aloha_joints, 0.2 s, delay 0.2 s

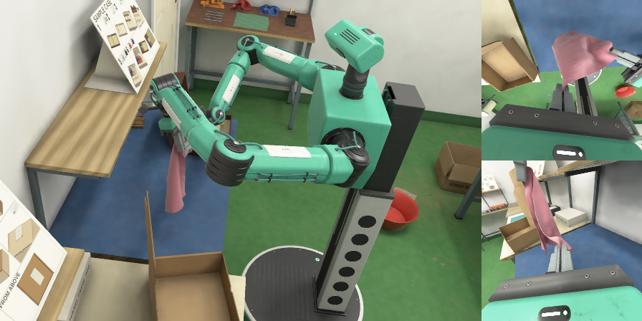R joints 87 40 -114 112 -58 -12 -42, 581 13 986, 39 89 -24, 92 -40 2, 2. L joints 106 31 -97 89 115 -104 43, 573 155 1114, -29 9 -95, -28 -96 0, 2. Torso joints 650. Base. Camera 417 1350 2007, -3 -79 -61, -99 -6 13
[1.842, 0.539, -1.692, 1.551, 2.003, -1.824, 0.744, 0.02, 1.527, 0.698, -1.993, 1.953, -1.020, -0.213, -0.736, 0.02, 0.650, 0.000, 0.000, 0.000]

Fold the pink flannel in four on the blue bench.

[1.863, 0.538, -1.736, 1.596, 1.970, -1.828, 0.524, 0.03, 1.609, 0.730, -2.014, 1.979, -1.017, -0.070, -0.706, 0.03, 0.649, 0.000, 0.000, 0.000]
